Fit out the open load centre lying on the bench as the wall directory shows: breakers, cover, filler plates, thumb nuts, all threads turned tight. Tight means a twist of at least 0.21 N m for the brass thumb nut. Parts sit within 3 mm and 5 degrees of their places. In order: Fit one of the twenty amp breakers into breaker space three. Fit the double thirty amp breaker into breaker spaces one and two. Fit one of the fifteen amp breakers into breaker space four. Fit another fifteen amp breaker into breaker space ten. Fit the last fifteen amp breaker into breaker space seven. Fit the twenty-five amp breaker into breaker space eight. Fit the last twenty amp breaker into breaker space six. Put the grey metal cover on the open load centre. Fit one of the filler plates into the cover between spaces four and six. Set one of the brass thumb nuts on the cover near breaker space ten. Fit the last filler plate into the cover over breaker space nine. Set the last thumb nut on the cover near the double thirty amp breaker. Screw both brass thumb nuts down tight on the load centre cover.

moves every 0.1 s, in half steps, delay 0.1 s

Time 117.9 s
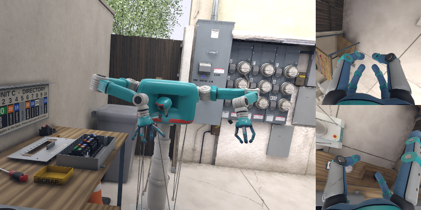C510 R492592510528595485451500413052t500467623i596500609m500533623r403500608e413526553 L623582507511590458414530542027t500521623i521500623m500480623r479500623e660527582

R500498500500502500500 B533531400
L497498498500502500500 B532529401
B529527408
B524524418
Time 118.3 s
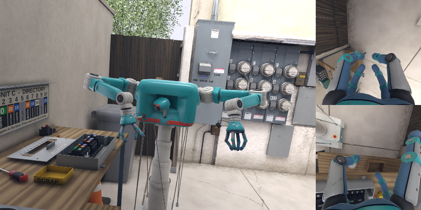C510 R468592507524595479434500425052t500467623i596500609m500533623r403500608e401526566 L596583477501590456425530560027t500521623i521500623m500480623r479500623e649527543

L501498503 B519522430
B513520444
L503496504 B505519460
hold
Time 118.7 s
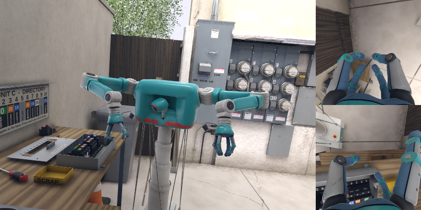C510 R454592508521595476424500434052t500467623i596500609m500533623r403500608e395526576 L577583461496590457434530569027t500521623i521500623m500480623r479500623e638527522

R503496503500498500500 L503494508498498499500
L505496504
R501498498
hold
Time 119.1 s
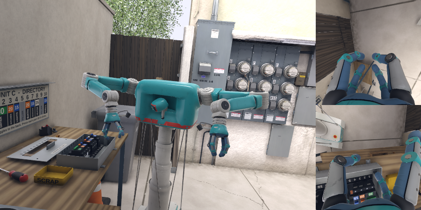C510 R452592509520595476423500436052t500467623i596500609m500533623r403500608e395526577 L574583460495590456435530570027t500521623i521500623m500480623r479500623e638527521

hold
hold
hold
hold
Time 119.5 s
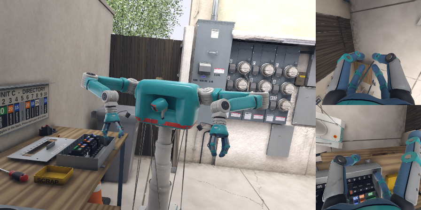C510 R452592509520595476423500436052t500467623i596500609m500533623r403500608e395526577 L574583460495590456435530570027t500521623i521500623m500480623r479500623e638527521

Rt500499501m500501501r501500501 B500500500
Rt500490503i495500504m500510503r506500505
Rt500478504i486500510m500524504r514500511
R503496503t500467500i480500512m500533500r520500512 L504496506
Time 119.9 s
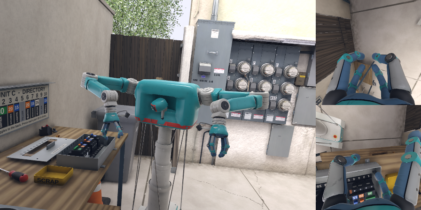C510 R451592508520595476423501436064t500461625i593500611m500538625r406500611e395526576 L572583458495590457436530570027t500521623i521500623m500480623r479500623e637527519

Rt500472497i482500510m500530497r519500510
Rt500482496
L501500498
R503498499
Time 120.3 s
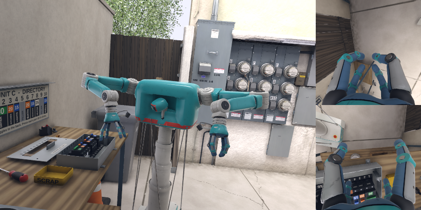C510 R452592509520595476423500436126t500429623i574500622m500571624r426500622e395526577 L573583460495590456436530570027t500521623i521500623m500480623r479500623e638527520

R503496503t500499500
Ri499500501 L501496503
R492498503499500502500t500509501i491500501m500493500r509500501 L497496501
R478502506497500507500t500512500i487500501m500488500r513500501
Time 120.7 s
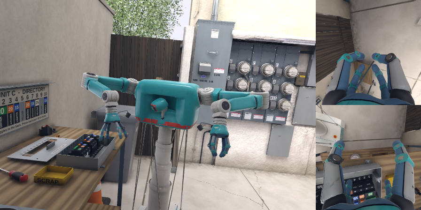C510 R452592509520595476423500436126t500428623i573500623m500572623r428500623e395526577 L574583460495590456435530570027t500521623i521500623m500480623r479500623e638527521

R460504514495502513500t500511500i488500500m500489500r512500500
R440504521493502519500t500508499i490500499m500490499r510500499 L499496502
R426504524491504522500t500506499i490500499m500490499r510500499
R422506522490504524500t500505500i489500500m500489500r511500500
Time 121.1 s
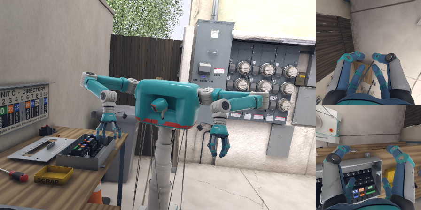C510 R444593511511595472423491437105t500441623i559500624m500559624r442500623e392525581 L574583460495590456435530570027t500521623i521500623m500480623r479500623e638527521

R420506522493502523500t500505500i488500500m500488500r512500500
R419506524494502521500t500506500i488500500m500488500r512500500
R419504525494502519500t500508500i488500500m500488500r512500500
R419502525498502516500t500509500i488500500m500488500r512500500
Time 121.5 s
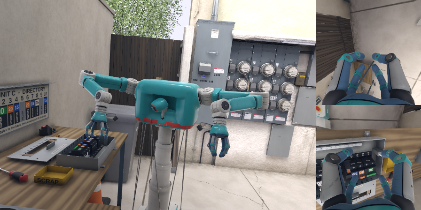C510 R424595516493594466425472440081t500449623i544500623m500544623r457500623e386523592 L573583460495590456435530570027t500521623i521500623m500480623r479500623e638527521

R418498523499502513500t500509500i488500500m500488500r512500500e483488543
R418498523500502511500t500509500i488500500m500488500r512500500
R418498523503502510500t500512500i488500500m500488500r512500500
R418498523503500508500t500512500i495500500m500495500r505500500
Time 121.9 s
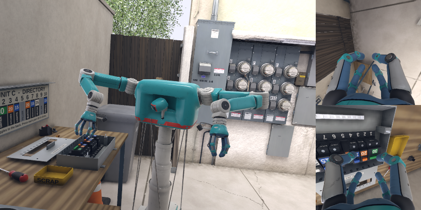C510 R405596521484592465427465441056t500460623i530500623m500530623r471500623e382521601 L573583460495590456435530570027t500521623i521500623m500480623r479500623e638527521

R417496523507500505500t500512500i494500500m500494500r505500500
R417498525510500502500t500507500i498500500m500498500r502500500
R417500523512500498500t500507497i485500495m500485495r515500495
R417502523515500495500t500503500i498500500m500498500r502500500
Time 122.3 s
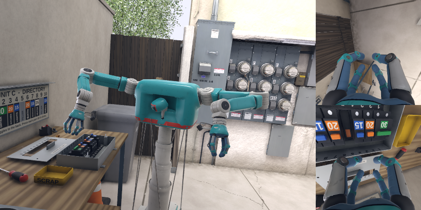C510 R387596525482594471428467439037t500473623i524500623m500524623r477500623e380521608 L573583460495590456435530570027t500521623i521500623m500480623r479500623e638527521

R418508521519500490500t500507498i490500496m500490496r509500496
R418518521522500487500t500518492i478500487m500478487r521500487
R423526519524500484500t500500501i501500500m500501500r499500500
R428530518526500484500t500495503i511500505m500511505r489500505
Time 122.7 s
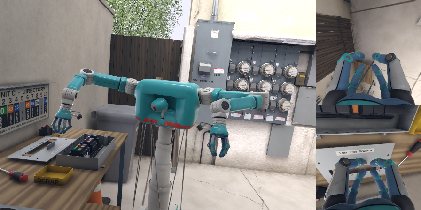C510 R369599529489598485426482435008t500486618i507500616m500508616r493500616e380524606 L573583460495590456435530570027t500521623i521500623m500480623r479500623e638527521

R440534515523498486500
R457540511515498489500i509500503
R474538507509500495500
R489528506
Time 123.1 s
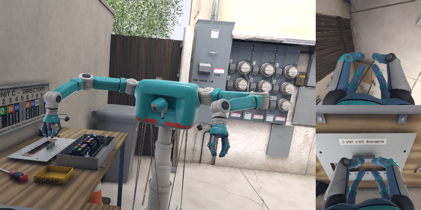C510 R358608532500600499426499433030t500478623i521500623m500521623r479500623e382533597 L573583460495590456435530570027t500521623i521500623m500480623r479500623e638527521

R497516503500500500500
R499504502500500500500
hold
hold
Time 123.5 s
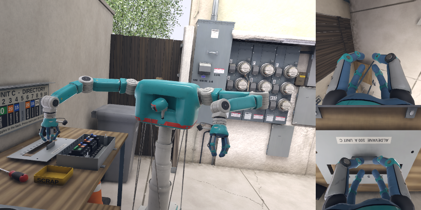C510 R357612532500600500426500433030t500478623i522500623m500522623r478500623e383534596 L573583460495590456435530570027t500521623i521500623m500480623r479500623e638527521

R501508507
R501520513
R500530517
R499534513500498500500e501510503
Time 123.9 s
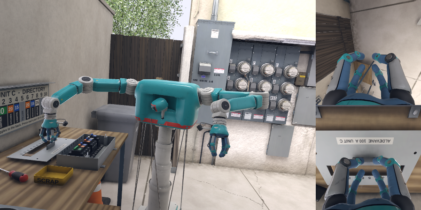C510 R357615534500600500426500433030t500478623i522500623m500522623r478500623e382536598 L573583460495590456435530570027t500521623i521500623m500480623r479500623e638527521

R501534507
R501528503
R499518502
R500510500
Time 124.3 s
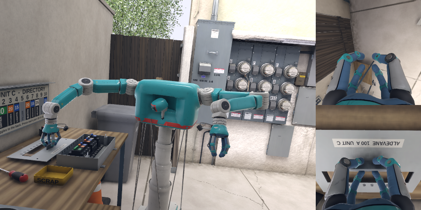C510 R357622535500600500426500432030t500478623i522500623m500522623r478500623e383539597 L573583460495590456435530570027t500521623i521500623m500480623r479500623e638527521

hold
hold
Rt500504500i496500500m500496500r504500500
Rm500495500r505500500
Rt500504500i496500500m500495500
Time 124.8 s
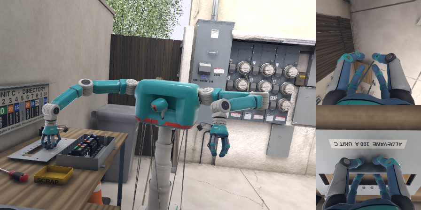C510 R357623535500600500426500432027t500480623i521500623m500520623r480500623e383539596 L573583460495590456435530570027t500521623i521500623m500480623r479500623e638527521

Rt500504500i496500500m500495500r505500500
Rt500504500i496500500m500495500r505500500
R501498503t500504500i496500500m500494500r505500500
Rt500504500i495500500m500494500r505500500
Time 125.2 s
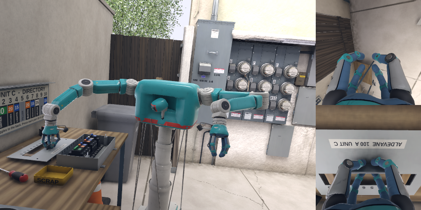C510 R357623535500600500426500432016t500485623i516500623m500515623r485500623e383539596 L573583460495590456435530570027t500521623i521500623m500480623r479500623e638527521

Rt500504500i495500500m500494500r505500500
Rt500501500i495500500m500494500r505500500
Rt500499500i499500500m500499500
Rt500513492i482500489m500481487r518500488
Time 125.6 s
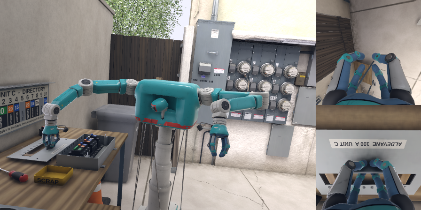C510 R357623535500600500426500432011t500487624i513500624m500511624r489500624e383539596 L574583460495590456435530570027t500521623i521500623m500480623r479500623e638527521

Rt500526483i467500473m500466471r533500472
Rt500531474i460500458m500460456r539500457
Rm500461458r538500459
Rt500529476i461500460
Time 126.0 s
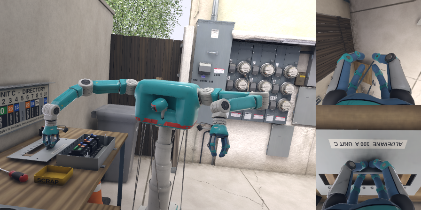C510 R357623535500600500426500432005t500490622i511500622m500508622r492500622e383539596 L573583460495590456435530570027t500521623i521500623m500480623r479500623e638527521

Rt500528476
hold
R501494503
R501480503
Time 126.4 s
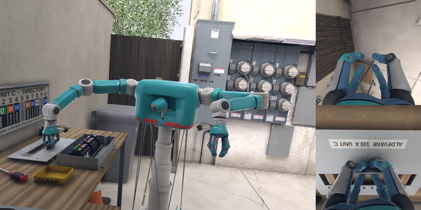C510 R357623535500600500426500432005t500490622i511500622m500508622r492500622e383539596 L573583460495590456435530570027t500521623i521500623m500480623r479500623e638527521

R504460501
R518436499
R538422496
R562422497
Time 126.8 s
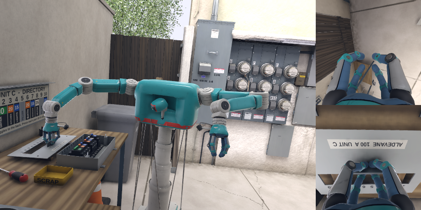C510 R360615535500600500426500432004t500490621i511500622m500508622r492500622e381532600 L573583460495590456435530570027t500521623i521500623m500480623r479500623e638527521

R579434495499502502500
R588448495
R594456492
R597468494e505476493
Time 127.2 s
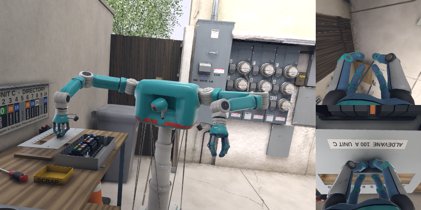C510 R377603534499600500426500433004t500490621i511500622m500508622r492500622e381524603 L573583460495590456435530570027t500521623i521500623m500480623r479500623e638527521

R597480494e508478486
R600490493t500527477
R603492492
R603494492497500501500
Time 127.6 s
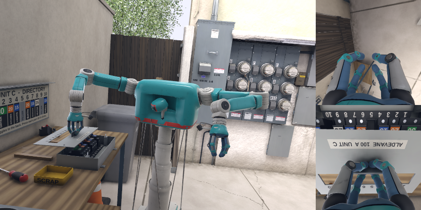C510 R398600533499600501426500433004t500490621i511500622m500508622r492500622e383521599 L573583460495590456435531570027t500521623i521500623m500480623r479500623e638527521

R597494494
R586494496
R571496496
R545504496
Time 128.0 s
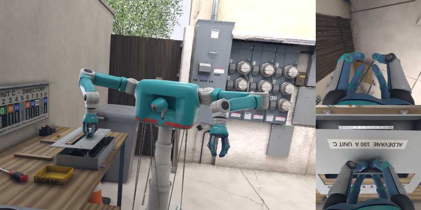C510 R418600531499600500426499433004t500490621i511500622m500508622r492500622e386522592 L573583460495590456435530570027t500521623i521500623m500480623r479500623e638527521

R522510500
R506506502
hold
hold
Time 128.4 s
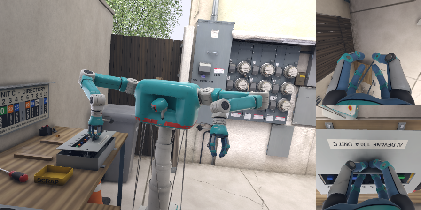C510 R422602531499600500426499433004t500490621i511500622m500508622r492500622e387523590 L573583460495590456435530570027t500521623i521500623m500480623r479500623e638527521

hold
hold
R501496507500500504500
R503498510499498508500t500527478i461500459m501461458e504492495
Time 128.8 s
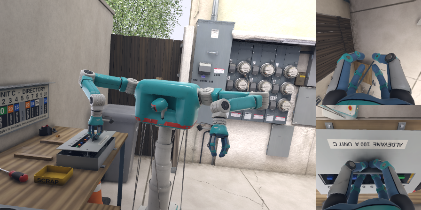C510 R422602531499600500426499433004t500490621i511500622m500508622r492500622e387523590 L573583460495590456435530570027t500521623i521500623m500480623r479500623e638527521

R503496510e503492497
R501494507500498504500e500498500
Re500498500
R503494503499500502500
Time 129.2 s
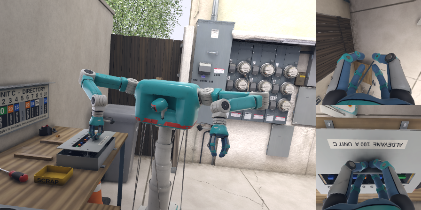C510 R422603533495600500427496432004t500490621i511500622m500508622r492500622e387522590 L573583460495590456435531570027t500521623i521500623m500480623r479500623e638527521

hold
R501494503
hold
hold
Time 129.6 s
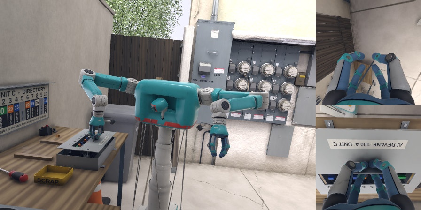C510 R422603533495600499427496432004t500490621i511500622m500508622r492500622e387522590 L573583460495590456435530570027t500521623i521500623m500480623r479500623e638527521

hold
R501502503
R501510503t501527479m501461458
R499514502499498502500t501527479m501461458
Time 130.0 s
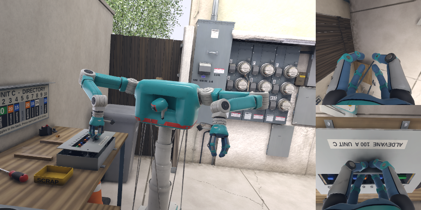C510 R422605533495600499427496432004t500490621i511500622m500508622r492500622e387523589 L573583460495590456435530570027t500521623i521500623m500480623r479500623e638527521

R500514500t501527479i461500458m501461458
R501514503t501527479m501461458
R501512503t501527479m501461458
R499510502t501527479m501461458
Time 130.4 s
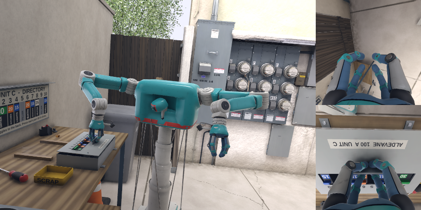C510 R422609533495600499427496431004t500490622i511500622m500508622r492500622e387526588 L573583460495590456435530570027t500521623i521500623m500480623r479500623e638527521

R502506501t501527479m501461458
R502500501t501527479m502461458r538500458
Rt501527479m502461458
Rt501527479m502461458
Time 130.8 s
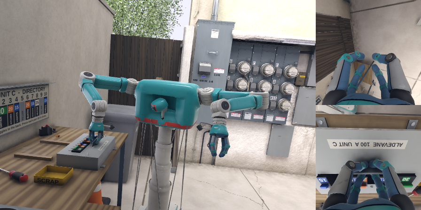C510 R422611533495600499427495431004t500490621i511500622m500508622r492500622e387526588 L573583460495590456435530570027t500521623i521500623m500480623r479500623e638527521

Rt501526479m502461458
Rt501526479m502461458
Rt501526479m502461458
R501500503500500500500t501521486i467500471m502467471r532500471
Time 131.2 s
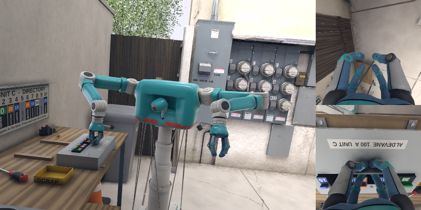C510 R422611533495600499427496431004t500490621i511500622m500508622r492500622e387526588 L573583460495590456435530570027t500521623i521500623m500480623r479500623e638527521

Rt500508496i486500492m501487492r513500492
Rt500499500i501500500m500501500r499500500
Rt500498500i502500500m500502500r498500500
Rt500497500i504500500m500503500r497500500
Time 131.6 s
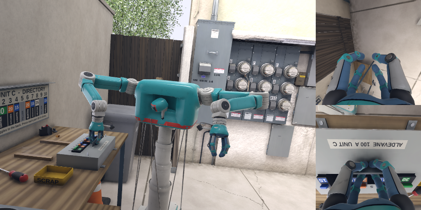C510 R422611533495600499427496431007t500489622i511500622m500509623r491500623e387526588 L573583460495590456435530570027t500521623i521500623m500480623r479500623e638527521

Rt500496500i504500500m500503500r497500500
Rt500491501i509500501m500510500r489500500
Rt500489501i510500501m500511499r488500500
Rt500489502i510500501m500508500
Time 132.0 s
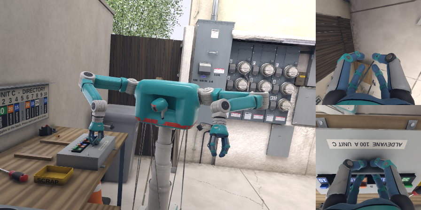C510 R422611533495600499427496431019t500484621i517500622m500516623r484500623e387526588 L573583460495590456435530570027t500521623i521500623m500480623r479500623e638527521

Rt500490502i508500501m500503500r497500500
Rt500496502i503500501r500500501
R500494504t500502500i495500498m500495498r506500498
R500488504t500507498i487500495m500488495r512500495
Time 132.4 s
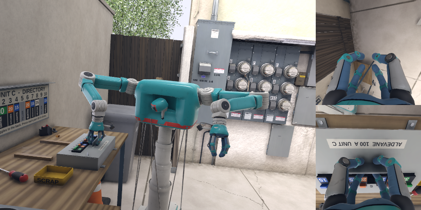C510 R422610533495600499427496431030t500478622i523500623m500521623r479500623e387526588 L573583460495590456435530570027t500521623i521500623m500480623r479500623e638527521

Rt500511496i483500493m500485493r515500493
Rm500488495
R500496500t500495503i508500505m500509505r491500505
Rt500492504i511500506m500513506r487500506
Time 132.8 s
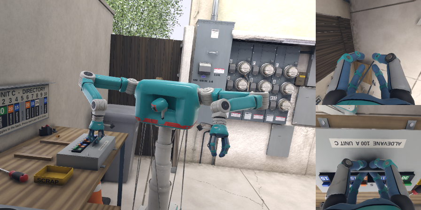C510 R422609533495600499427496431010t500487619i512500619m500510618r490500618e387526589 L573583460495590456435530570027t500521623i521500623m500480623r479500623e638527521

Rt500492503i512500505m500514505r486500505
Rt500497501i505500501m500505501r495500501
R501488503i500500499r500500499
R501474503t500501500i498500499m500498499r502500499
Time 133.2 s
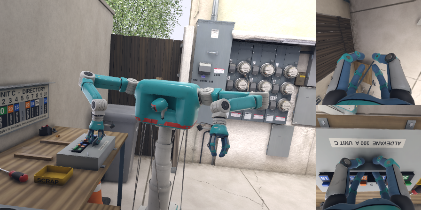C510 R422609533495600499427496431031t500478623i523500624m500523624r477500624e387525589 L573583460495590456435530570027t500521623i521500623m500480623r479500623e638527521

R494456509497502501500
R480444522492506503500r501500500
R459448542484510507500
R435464564477514510500e468466606
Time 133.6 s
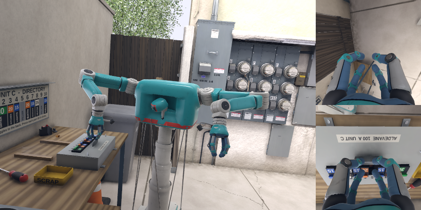C510 R419600536493600495426491434029t500479623i521500623m500521623r479500623e383519598 L573583460495590456435530570027t500521623i521500623m500480623r479500623e638527521

R420480580474518511500
R413488583478522511500
R409494582483524510500
R405498580489524511500
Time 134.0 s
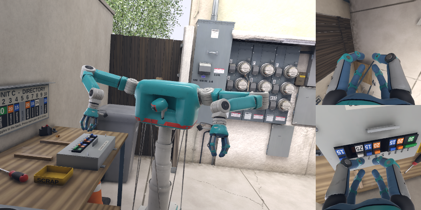C510 R401596551483596480418475448028t500479623i521500623m500521623r479500623e379515626 L573583460495590456435530570027t500521623i521500623m500480623r479500623e638527521

R404498578494522510500
R403498575497522507500
R401498574500522506500
R402498573500522504500
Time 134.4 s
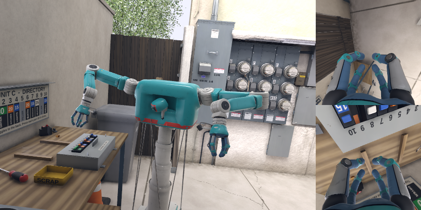C510 R382596566474594478413467462028t500479623i521500623m500521623r479500623e381514641 L573583460495590456435530570027t500521623i521500623m500480623r479500623e638527521

R404498573503522503500
R403498575504522500500
R404496578505520498500
R408496579506518496500
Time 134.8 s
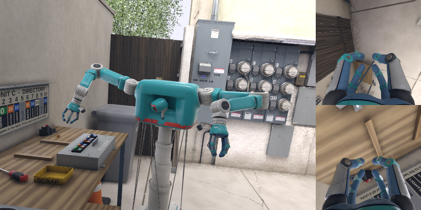C510 R360596581469594485409466477028t500479623i521500623m500521623r479500623e385512654 L573583460495590456435530570027t500521623i521500623m500480623r479500623e638527521

R411500583507518494500
R414506586507518492500
R417516587506516490500
R423528585503514486500
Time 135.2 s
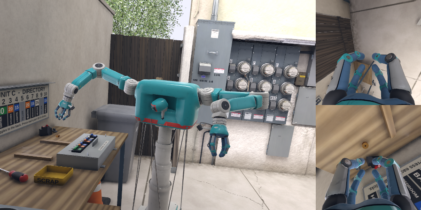C510 R338597601473596494404472489028t500479623i521500623m500521623r479500623e387511658 L573583460495590456435530570027t500521623i521500623m500480623r479500623e638527521

R430536582504512484500
R440536575503512486500
R453538559503510488500
R469540539503506493500
